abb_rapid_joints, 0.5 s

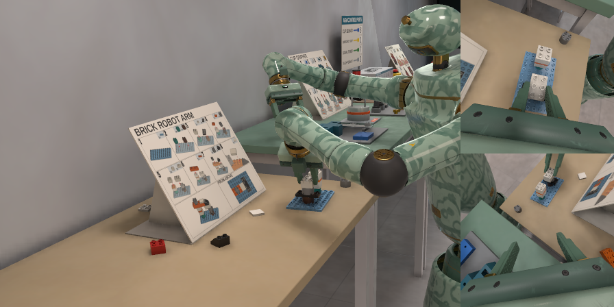R joints 111 62 -72 92 -97 124 -114, 523 -280 942, -19 54 -82, 94 34 0, 77. L joints 94 29 -69 98 -107 97 -76, 518 20 832, -22 -52 -83, -92 39 0, 30. Torso joints 133. Base. Camera 708 1354 1230, 1 -97 -23, -100 0 -5
T_ROB_R: MoveAbsJ [111.0,61.7,-72.3,91.6,-97.4,123.6,-113.9], vmax, fine, tool0;
T_ROB_R: g_MoveTo 76.6;
T_ROB_L: MoveAbsJ [94.0,29.1,-69.4,97.9,-106.5,96.7,-76.4], vmax, fine, tool0;
T_ROB_L: g_MoveTo 30.3;
Set_torso [133.3];
Set_base [0.0,0.0,0.0];

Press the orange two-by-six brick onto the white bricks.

T_ROB_R: MoveAbsJ [111.1,61.5,-72.3,91.3,-97.5,123.7,-114.1], vmax, fine, tool0;
T_ROB_L: MoveAbsJ [94.4,28.9,-70.0,98.5,-107.4,97.0,-75.5], vmax, fine, tool0;
T_ROB_L: g_MoveTo 45.3;
Set_base [0.0,-0.2,0.0];
